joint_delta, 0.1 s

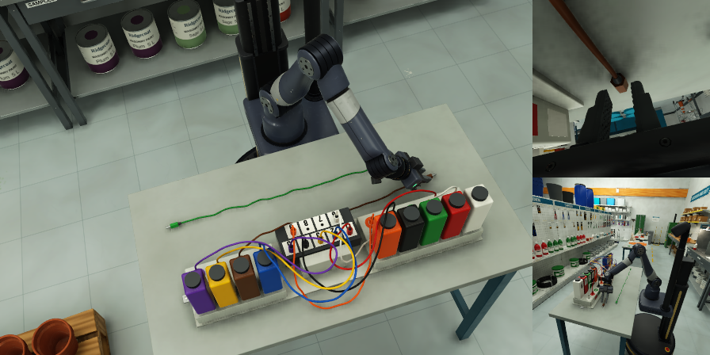R joints -24 37 91 57 53 71, 447 334 31, -8 70 -71, -99 -10 1, 24. Torso joints 378. Base. Camera 1222 -237 1443, -55 7 -83, 27 96 -10

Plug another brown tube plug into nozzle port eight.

R490515504519478482500
